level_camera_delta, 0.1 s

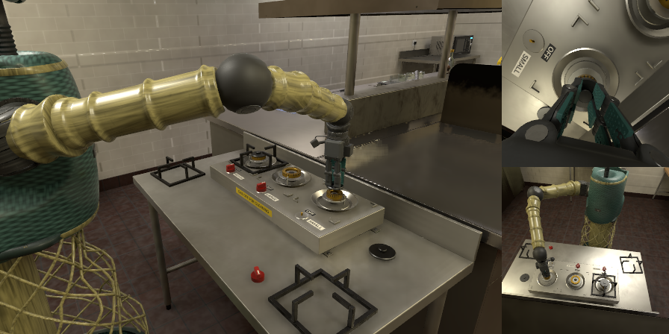R 266 491 1048, 1 100 0, 55 0 83, 21. Base. Camera 1475, -1 38 92, 100 3 0

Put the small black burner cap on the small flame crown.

R500504500500500500489 B500500500
